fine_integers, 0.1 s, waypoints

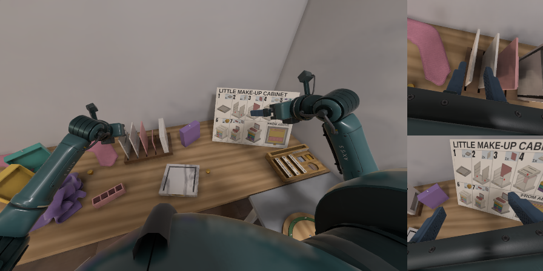R 462 -361 302, 82 7 -56, 8 -100 -1, 110. L 620 229 181, 69 3 -72, 0 -100 -4, 32. Base. Head -15 44. Camera 108 -21 585, 70 -19 -69, -26 -97 0
46234,-36135,30201,-27370,-1127,-14455,11000,62036,22929,18125,-28768,299,-11619,3157,0,0,0,-2609,7680

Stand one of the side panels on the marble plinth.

46250,-36097,30253,-27325,-1125,-14521,11000,63253,23217,16625,-28829,448,-11627,3157,-40,35,0,-2589,7676
